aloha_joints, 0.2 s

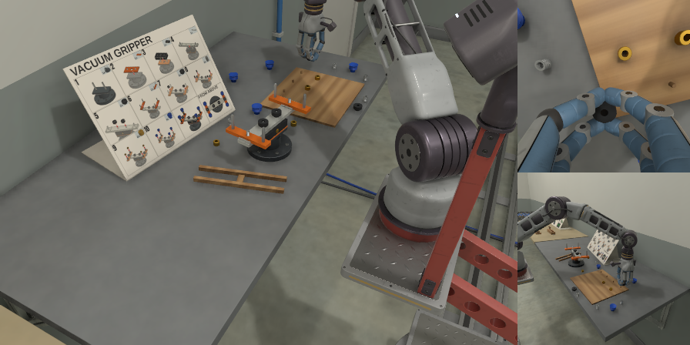R joints 47 52 62 0 66 -122, 785 -525 66, 0 -1 -100, 26 97 -1, 0, tips 19 -4 146, 18 7 146, -18 6 146, -18 -5 146. Torso joints 379. Base. Camera 270 809 750, 36 -67 -65, -88 -47 0
[0.816, 0.903, 1.076, -0.008, 1.157, -2.122, 0.00, 0.019, -0.004, 0.146, 0.018, 0.007, 0.146, -0.018, 0.006, 0.146, -0.018, -0.005, 0.146, 0.379, 0.000, 0.000, 0.000]

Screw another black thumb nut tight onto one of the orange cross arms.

[0.816, 0.900, 1.071, -0.008, 1.167, -2.123, 0.00, 0.018, 0.005, 0.141, 0.018, -0.008, 0.138, -0.018, -0.008, 0.139, -0.018, 0.010, 0.138, 0.379, 0.000, 0.000, 0.000]
